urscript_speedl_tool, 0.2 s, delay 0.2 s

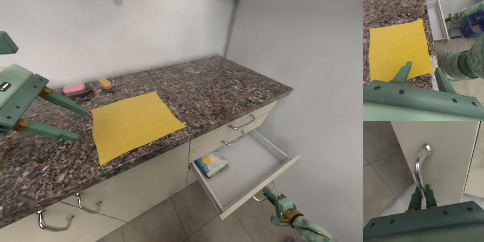R 445 719 170, -14 59 79, -28 -79 54, 12. L -238 198 188, 51 83 20, 16 14 -98, 60. Base. Head 0 46. Camera 743, 0 72 70, 100 0 0

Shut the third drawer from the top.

speedl(in_tool([0.011, 0.025, 0.032, 0.00, 0.00, 0.00]), a=5) # right
rq_move(255) # right
speedl(in_tool([0.000, 0.000, 0.000, 0.00, 0.00, 0.00]), a=5) # left
rq_move(115) # left
set_base([0.000, 0.000, 0.00])
set_head([0.00, 0.00])
